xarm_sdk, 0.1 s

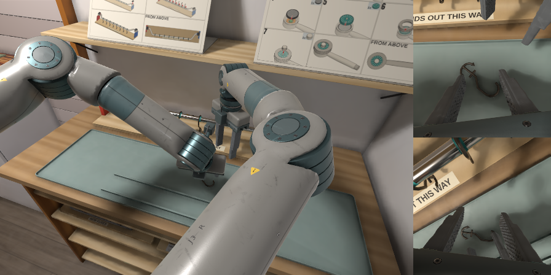R 755 -162 98, 0 1 -100, -50 -87 -1, 64. L 670 -132 50, 53 13 -84, 27 -96 2, 60. Base. Camera 213 -340 599, 71 33 -63, 45 -89 3
right.set_servo_cartesian([755.1, -161.8, 98.3, -179.6, 0.0, -29.9])
right.set_gripper_position(426)
left.set_servo_cartesian([669.9, -132.3, 49.9, 178.8, -33.3, 16.3])
left.set_gripper_position(399)
base.move(0.0, 0.0, 0.0)

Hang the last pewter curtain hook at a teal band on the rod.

right.set_servo_cartesian([755.2, -160.8, 98.6, -179.6, -0.1, -29.9])
left.set_servo_cartesian([666.9, -140.8, 47.0, 179.9, -33.2, 15.8])
